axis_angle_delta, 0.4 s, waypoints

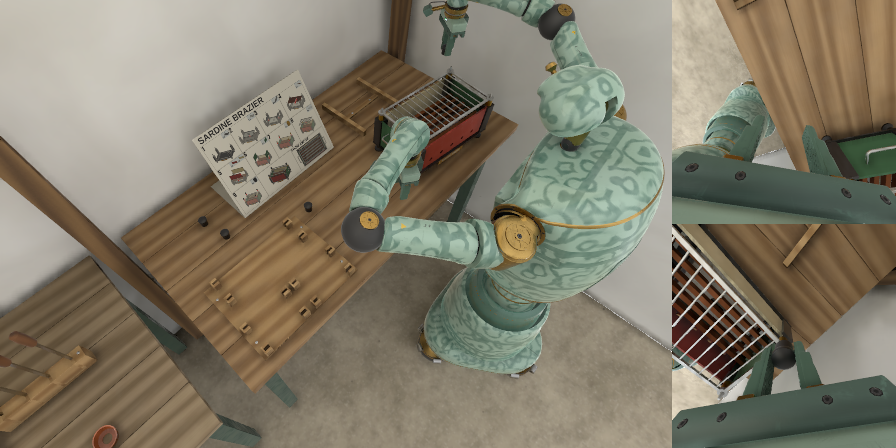R 603 -351 1060, 1 1 -100, 79 -62 0, 26. L 401 168 996, 0 0 -100, 79 -61 0, 51. Base. Camera 67 777 1912, 37 -37 -85, -75 -66 -4

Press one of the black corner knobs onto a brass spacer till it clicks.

right position: 0.1 -0.1 -0.1; rotation: 0.14 0.99 -0.01 0.1; gripper: 1.7
left position: 0.1 -0.1 0.0; rotation: 0.84 0.54 0.04 0.1
base: -0.4 1.5 -2.3
